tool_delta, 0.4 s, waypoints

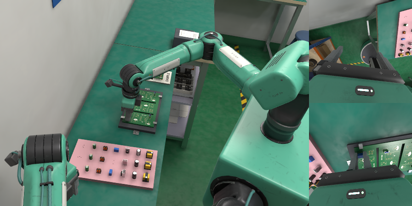R -12 875 918, 0 100 1, 13 -1 99, 17. L -160 691 386, 0 100 0, 49 0 87, 110. Camera 915, 7 65 76, 99 -11 0

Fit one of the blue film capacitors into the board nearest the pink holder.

R499500504500500500483 L500500500500500500500
